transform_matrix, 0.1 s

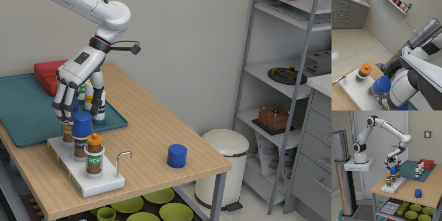R 481 -250 183, 0 -2 -100, -100 3 -1, 66, tips 21 23 176, 33 110 178, 9 110 178, -14 58 93, -30 55 84. Base. Camera -385 -1318 915, 67 58 -46, 68 -73 8
matrix: -0.029 -1.000 0.005 0.481 -0.999 0.029 -0.016 -0.250 0.016 -0.005 -1.000 0.183; gripper: 0.066; thumb: 0.021 0.023 0.176; index: 0.033 0.110 0.178; middle: 0.009 0.110 0.178; ring: -0.014 0.058 0.093; little: -0.030 0.055 0.084
base: 0.000 0.000 0.000

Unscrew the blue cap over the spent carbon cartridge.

matrix: -0.456 -0.890 0.010 0.481 -0.890 0.456 -0.006 -0.251 0.001 -0.012 -1.000 0.181; thumb: 0.022 0.022 0.176; little: -0.030 0.056 0.084
